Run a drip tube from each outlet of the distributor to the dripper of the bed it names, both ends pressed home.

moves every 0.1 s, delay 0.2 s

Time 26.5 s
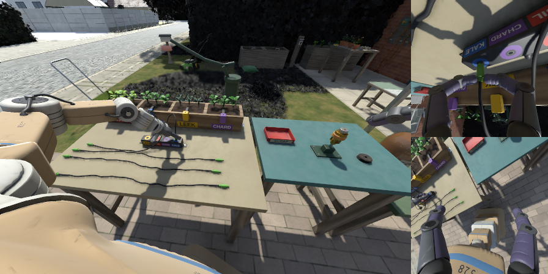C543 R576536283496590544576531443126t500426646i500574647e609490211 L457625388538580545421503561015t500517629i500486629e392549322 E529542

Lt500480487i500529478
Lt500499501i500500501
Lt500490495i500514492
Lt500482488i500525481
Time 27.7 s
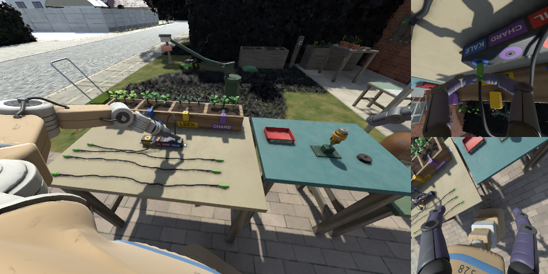C543 R576536283496590544576531443126t500426646i500574647e609490211 L457625388543576549421504561008t500513630i500489630e389549319 E529542

L500507498
L500508498
L500509498
L500510498
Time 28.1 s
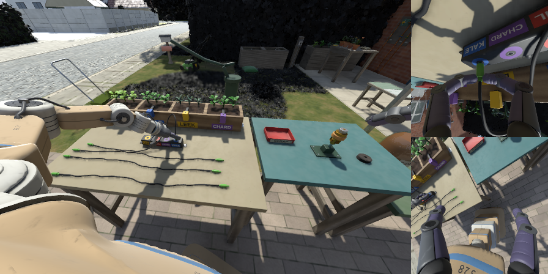C543 R576536283496590544576531444126t500426646i500574647e609490212 L457625389543575550421504561008t500513630i500489630e389550320 E529542

L499511497
L499512497
L499514497
L499515497
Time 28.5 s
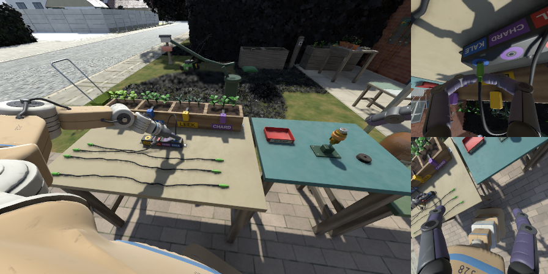C543 R576536283496590544576531444126t500426646i500574647e609490212 L457625390543575550421504561009t500513629i500489629e389550320 E529542

L499516497
L499517497
L500514498
L500515498
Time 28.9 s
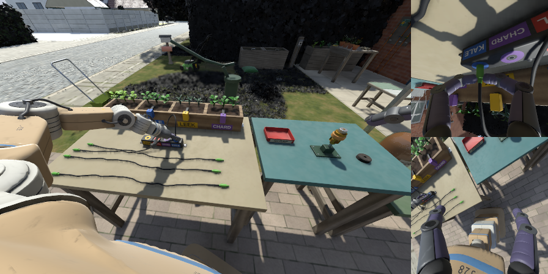C543 R577536283496590544576531444126t500426646i500574647e609490212 L457627389543575550421504561009t500513629i500488629e389551320 E529542

hold
L499515497i500533473
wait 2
L499509497
L499503497
